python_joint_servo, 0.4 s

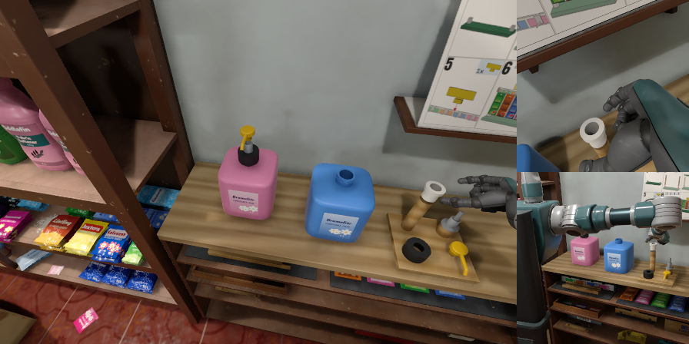R joints 50 103 -74 114 14 -15 145, 501 -438 227, 61 50 -61, 65 -76 3, 49, tips 15 3 124, 15 90 125, 6 44 74, -10 40 66, -21 39 60. Torso joints 776. Base. Camera 133 -5 650, 71 1 -71, 1 -100 0
arm.servo_j([0.874, 1.800, -1.296, 1.991, 0.244, -0.263, 2.535])
arm.gripper.move(0.049)
arm.move_thumb(0.015, 0.003, 0.124)
arm.move_index(0.015, 0.090, 0.125)
arm.move_middle(0.006, 0.044, 0.074)
arm.move_ring(-0.010, 0.040, 0.066)
arm.move_little(-0.021, 0.039, 0.060)
torso.move(0.776)
base.move(0.000, 0.000, 0.000)

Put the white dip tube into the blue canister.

arm.servo_j([1.015, 1.798, -1.468, 1.946, 0.095, -0.228, 2.701])
arm.move_middle(0.006, 0.043, 0.074)
arm.move_ring(-0.010, 0.040, 0.065)
